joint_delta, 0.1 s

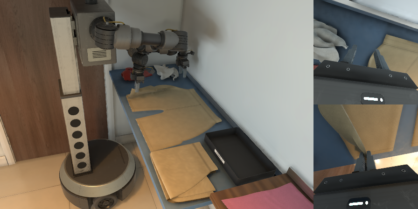R joints 83 2 -119 129 -68 -19 36, 273 -79 85, -9 0 -100, -3 -100 0, 8. L joints 42 -14 -18 60 -3 -98 26, 642 34 92, 12 0 -99, 0 -100 0, 52. Torso joints 800. Base. Camera -139 -1426 924, 32 77 -56, 94 -35 5

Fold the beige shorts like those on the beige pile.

R500496501496500503496497 L496504502509501496500500 B500500492
